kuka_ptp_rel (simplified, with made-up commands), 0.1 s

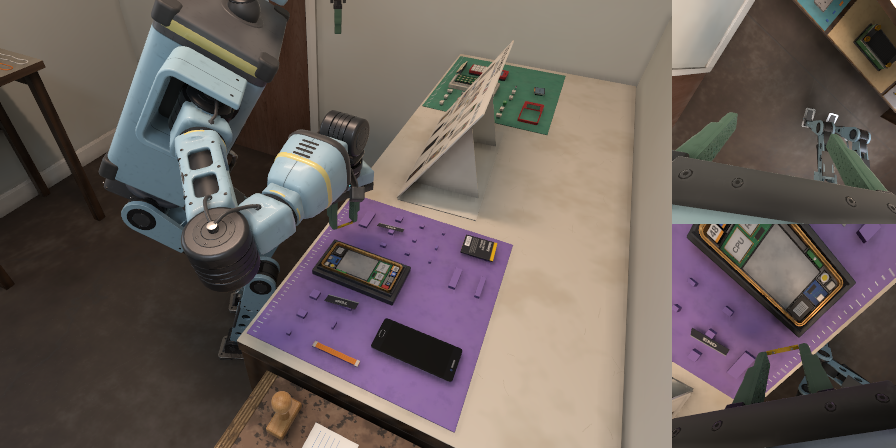R joints 89 77 -53 138 -91 98 -59, 352 -324 60, 0 0 -100, -88 -47 0, 37. L joints 48 103 7 123 113 -102 35, 346 429 208, 0 0 -100, 0 -100 0, 110. Torso joints 331. Base. Camera 332 -1022 689, 0 74 -68, 100 0 0

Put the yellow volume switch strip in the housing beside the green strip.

R: PTP_REL {A1 -0.91, A2 2.57, A3 0.42, A4 -1.91, A5 0.25, A6 -1.43, A7 4.51}
R: GRIP(34.5)
